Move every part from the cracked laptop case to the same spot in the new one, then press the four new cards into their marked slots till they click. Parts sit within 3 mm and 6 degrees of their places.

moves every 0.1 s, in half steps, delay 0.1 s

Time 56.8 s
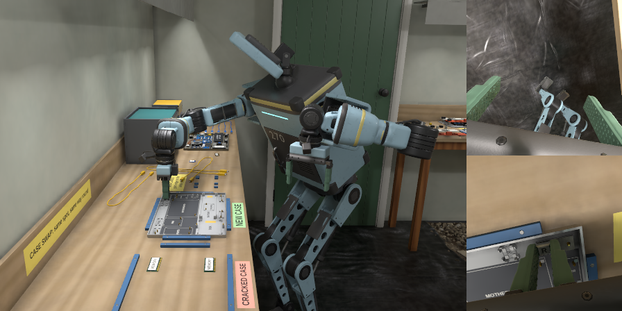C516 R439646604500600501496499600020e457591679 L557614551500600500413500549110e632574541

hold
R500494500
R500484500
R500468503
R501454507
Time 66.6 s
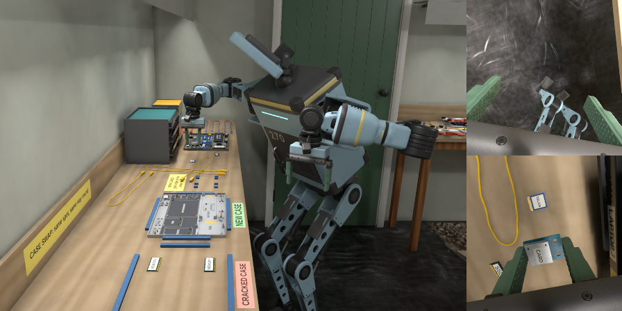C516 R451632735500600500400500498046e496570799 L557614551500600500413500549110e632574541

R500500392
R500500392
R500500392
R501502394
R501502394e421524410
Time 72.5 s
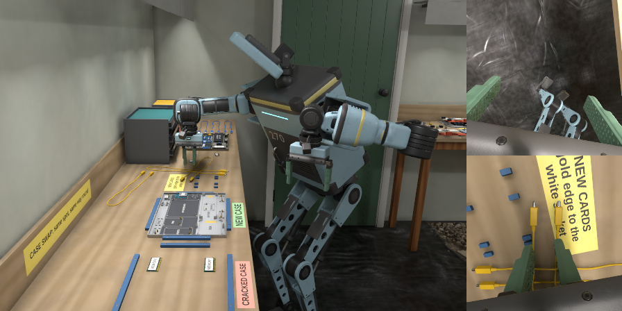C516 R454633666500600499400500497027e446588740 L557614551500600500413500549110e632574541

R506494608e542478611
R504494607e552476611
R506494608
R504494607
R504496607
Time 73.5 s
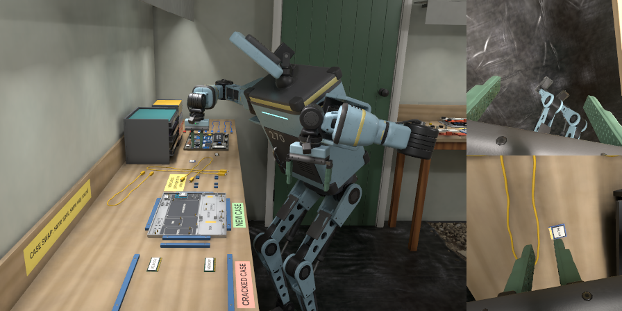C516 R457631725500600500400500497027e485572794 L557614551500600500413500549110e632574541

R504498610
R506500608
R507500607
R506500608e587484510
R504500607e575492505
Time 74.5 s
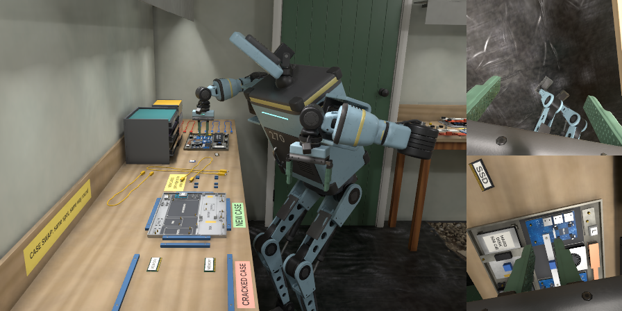C516 R459631785500600499400500497027e532563804 L557614551500600500413500549110e632574541

R506504605
R507506607
R506504608
R504506607
R505506604e485516505
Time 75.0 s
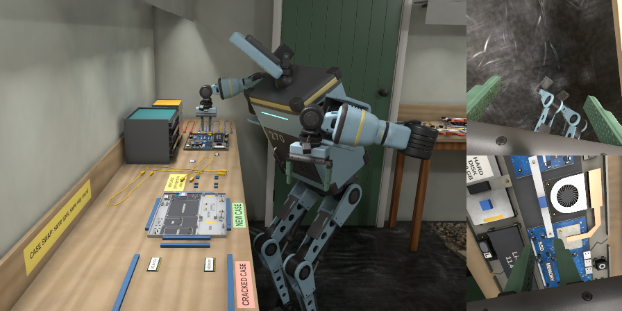C516 R461632814500600499400500498027e536563804 L557614551500600500413500549110e632574541

R506506605e478518505
R506508605e468518506
R505508604e461518504
R505510595e454520505
R503518574
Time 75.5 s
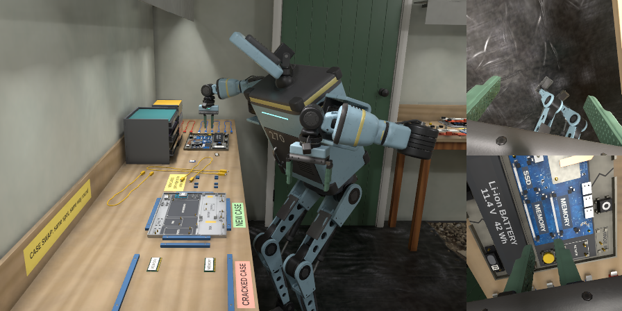C516 R462634843500600499400500498027e529568805 L557614551500600500413500549110e632574541

R500524552502500499500
R499524527
R499520508
R498510501
hold
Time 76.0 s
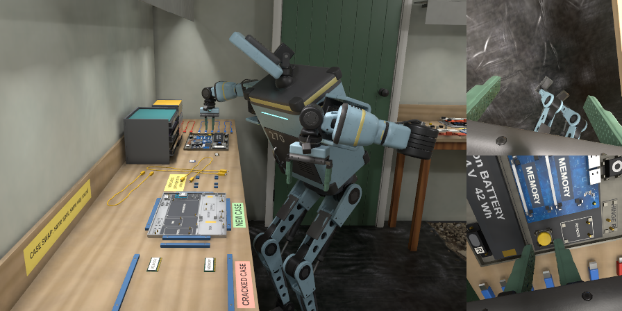C516 R463640853501600499400501498027e521573805 L557614551500600500413500549110e632574541

hold
R500512500
R500524500
R500526500
R500522500
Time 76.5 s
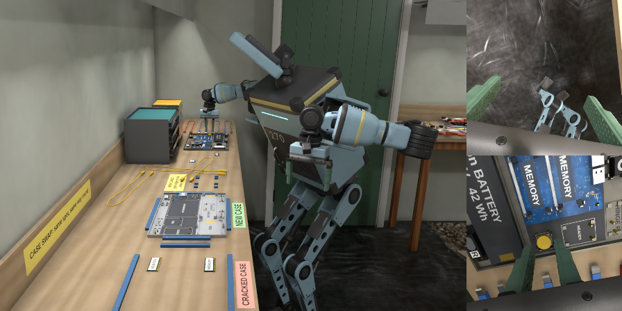C516 R462643853501600500400501498027e521574805 L557614551500600500413500549110e632574541

R500518500
R500514500
R500510500
hold
hold
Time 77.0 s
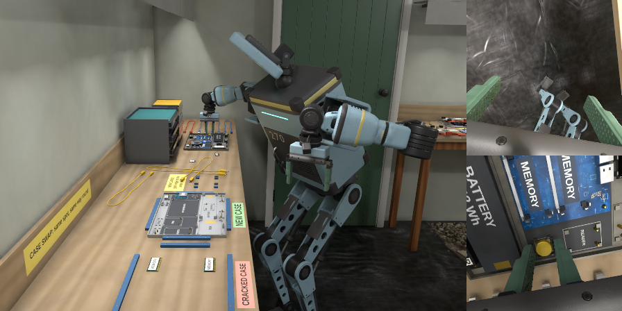C516 R462647853501600500400501498027e520576805 L557614551500600500413500549110e632574541

R500500500500500500490
hold
hold
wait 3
R500488500
R502474499
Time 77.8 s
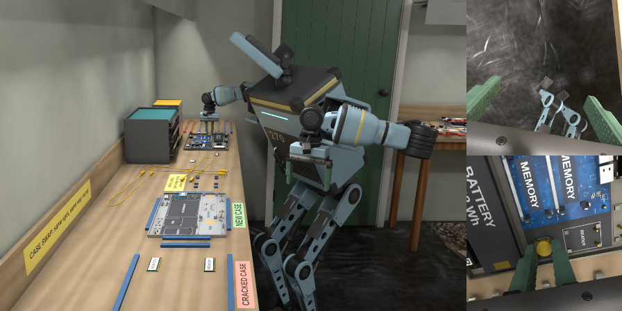C516 R462647853501600500400501498020e520576805 L557614551500600500413500549110e632574541

R500458494
R498448486
R495458451
R494474416498500501500
R492482399
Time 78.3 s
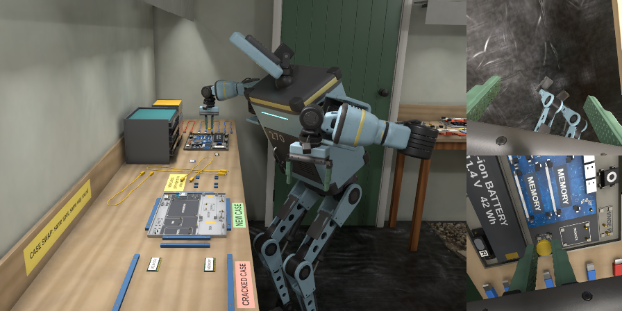C516 R462637848501600500400501498020e525570805 L557614551500600500413500549110e632574541

R492486392
R490488390
R492490392e521490497
R493490393e512494498
R492490392e506490498
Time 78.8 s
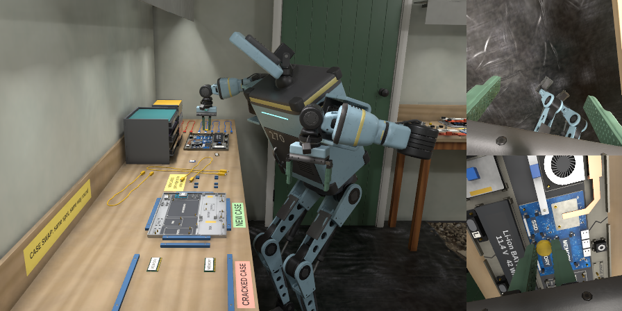C516 R460633819500600500400500498020e535565804 L557614551500600500413500549110e632574541

R490492390e494494500
R490492390
R490494393
R493496393
R492494392e463504503
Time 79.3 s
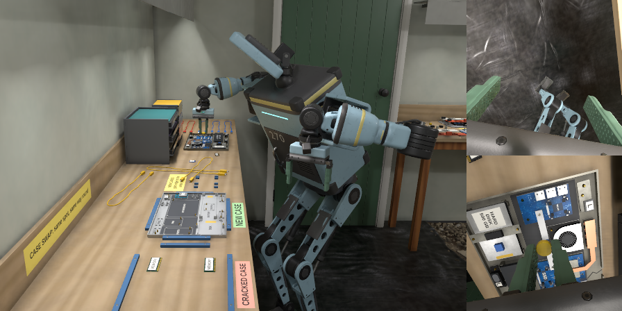C516 R458630789500600500400500498020e533562804 L557614551500600500413500549110e632574541

R492494392e456510504
R492496392
R492498392
R492498392
R491498394e418518491
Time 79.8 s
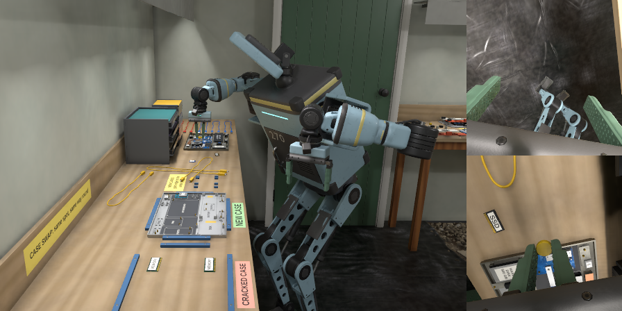C516 R456629760500600500400500498020e518563804 L557614551500600500413500549110e632574541

R493500393e406528483
R492500392e400530475
R492502392e395528463
R492502392497500500500
R494502392
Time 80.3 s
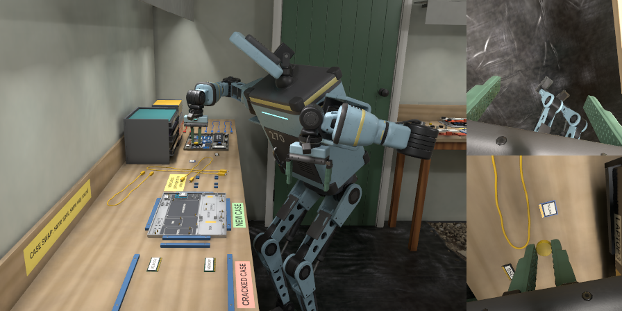C516 R454629730500600500400500498020e492570797 L557614551500600500413500549110e632574541

R493502393
R492506392e400536420
R492506392e409530412
R492506392
R493508393
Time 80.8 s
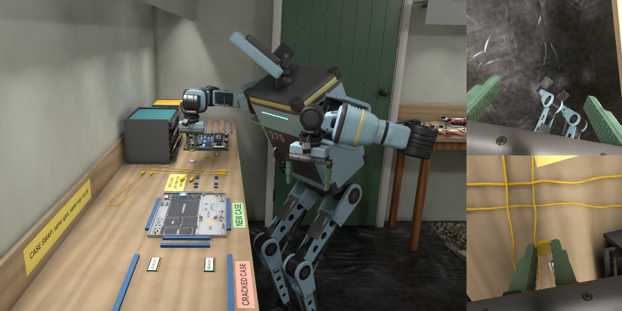C516 R452630700500600499400500498020e464580777 L557614551500600500413500549110e632574541

R493508393
R493508393
R494508395
R495510402e469512403
R495518420e481508422
